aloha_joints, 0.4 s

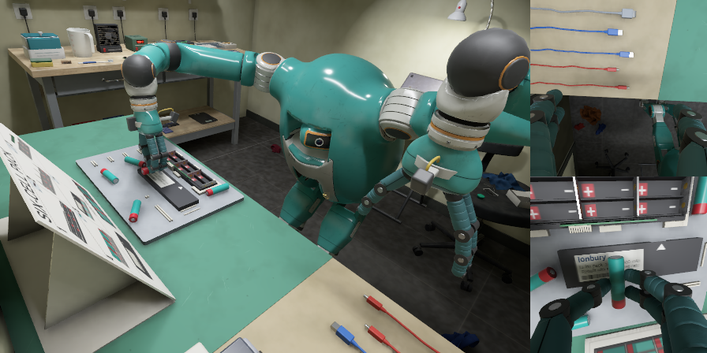R joints 105 70 -64 100 99 -87 -35, 535 -185 886, 1 16 -99, 2 99 16, 14, tips 0 -17 145, 12 14 147, -12 14 146. L joints 153 103 -105 100 -69 104 -63, 441 419 1037, 0 0 -100, 0 -100 0, 126, tips 0 75 145, 12 -74 147, -12 -74 147. Torso joints 370. Base. Camera 855 503 1324, -63 -58 -52, -72 69 10
[2.675, 1.806, -1.835, 1.751, -1.205, 1.816, -1.096, 1.00, 0.000, 0.075, 0.145, 0.012, -0.074, 0.147, -0.012, -0.074, 0.147, 1.826, 1.223, -1.124, 1.743, 1.735, -1.514, -0.606, 0.11, 0.000, -0.017, 0.145, 0.012, 0.014, 0.147, -0.012, 0.014, 0.146, 0.370, 0.000, 0.000, 0.000]

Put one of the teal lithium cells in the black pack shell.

[2.678, 1.806, -1.833, 1.750, -1.205, 1.819, -1.095, 1.00, 0.000, 0.075, 0.145, 0.012, -0.074, 0.147, -0.012, -0.074, 0.147, 1.826, 1.384, -1.150, 2.087, 1.624, -1.367, 0.380, 0.00, 0.000, -0.009, 0.143, 0.012, 0.008, 0.144, -0.012, 0.008, 0.144, 0.369, 0.000, 0.000, 0.000]
